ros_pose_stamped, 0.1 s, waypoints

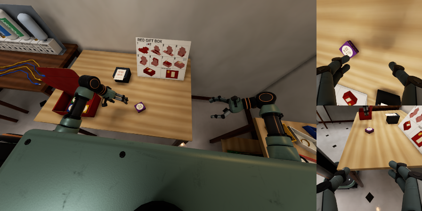R 440 -292 152, 2 81 -59, 100 -2 1, 90, tips 0 -54 146, 12 53 147, -12 53 147. L 441 313 112, 14 -27 -95, 2 96 -27, 91, tips 0 55 145, 12 -53 147, -12 -53 147. Base. Camera 116 8 738, 46 5 -89, 12 -99 0
right_pose: {position: {x: 0.4396, y: -0.2923, z: 0.1523}, orientation: {x: -0.633, y: -0.628, z: -0.327, w: 0.313}}
right_gripper: {position: 0.0899}
right_thumb: {thumb_x: 0.0000, thumb_y: -0.0540, thumb_z: 0.1457}
right_index: {index_x: 0.0115, index_y: 0.0531, index_z: 0.1469}
right_middle: {middle_x: -0.0115, middle_y: 0.0529, middle_z: 0.1469}
left_pose: {position: {x: 0.4409, y: 0.3129, z: 0.1124}, orientation: {x: 0.002, y: 0.988, z: -0.137, w: 0.069}}
left_gripper: {position: 0.0908}
left_thumb: {thumb_x: 0.0000, thumb_y: 0.0547, thumb_z: 0.1455}
left_index: {index_x: 0.0115, index_y: -0.0529, index_z: 0.1467}
left_middle: {middle_x: -0.0115, middle_y: -0.0534, middle_z: 0.1466}
base: {forward: 0.0000, left: 0.0000, turn_left: 0.000}

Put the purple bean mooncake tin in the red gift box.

right_pose: {position: {x: 0.4395, y: -0.2915, z: 0.1526}, orientation: {x: -0.633, y: -0.628, z: -0.327, w: 0.314}}
right_gripper: {position: 0.0896}
right_thumb: {thumb_x: 0.0000, thumb_y: -0.0537, thumb_z: 0.1454}
right_index: {index_x: 0.0115, index_y: 0.0535, index_z: 0.1468}
right_middle: {middle_x: -0.0115, middle_y: 0.0535, middle_z: 0.1466}
left_pose: {position: {x: 0.4484, y: 0.2624, z: 0.1074}, orientation: {x: 0.191, y: 0.968, z: -0.121, w: 0.113}}
left_gripper: {position: 0.0919}
left_thumb: {thumb_x: 0.0000, thumb_y: 0.0559, thumb_z: 0.1454}
left_index: {index_x: 0.0115, index_y: -0.0533, index_z: 0.1467}
left_middle: {middle_x: -0.0115, middle_y: -0.0538, middle_z: 0.1466}
base: {forward: -0.0002, left: -0.0004, turn_left: 0.000}
